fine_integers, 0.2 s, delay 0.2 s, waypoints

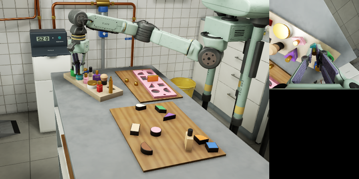R 850 -154 73, 0 0 -100, 78 -62 0, 11. Base. Camera 1037 1103 545, -32 -85 -41, -94 33 5
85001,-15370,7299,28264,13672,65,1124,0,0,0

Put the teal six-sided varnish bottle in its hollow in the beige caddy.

85019,-15293,7316,28232,13793,-3,2144,-69,16,5
